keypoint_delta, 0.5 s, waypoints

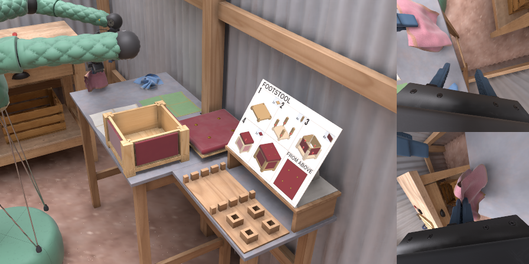R -552 983 2182, -30 78 55, 40 63 -67, 3. L -477 965 2312, -15 99 -8, 2 9 100, 60. Base. Camera 1103, 0 53 85, 100 -1 0

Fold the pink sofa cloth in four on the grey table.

R505513491487468525488480524 L500500500 B500500500
